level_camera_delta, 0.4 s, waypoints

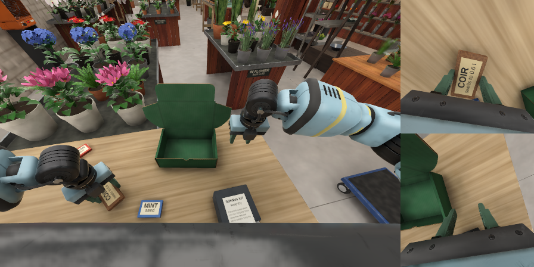R 150 404 307, -1 99 14, 100 1 -1, 51. L -328 496 146, 1 100 0, 65 -1 76, 57. Base. Head 0 50. Camera 548, 0 77 64, 100 0 0

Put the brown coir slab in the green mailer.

R500500500500500500500 L500466501501499500490 B500500500 E500499
